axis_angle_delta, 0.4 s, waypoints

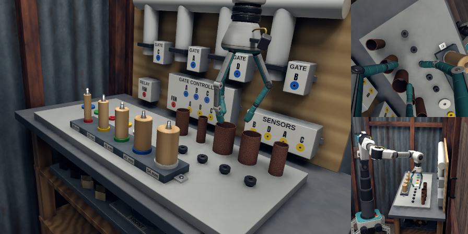R 403 -606 1002, 0 1 -100, -5 100 1, 60, tips 0 -36 199, 31 18 199, -31 18 199. Base. Camera -221 -640 1196, 91 24 -32, 28 -96 7

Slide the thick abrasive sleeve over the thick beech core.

position: 4.0 -5.4 -2.4; rotation: -0.90 -0.45 -0.02 0.6; gripper: 6.0; thumb: 0.0 0.0 0.0; index: 0.0 0.0 0.0; middle: 0.0 0.1 0.0
base: 0.0 0.0 0.0
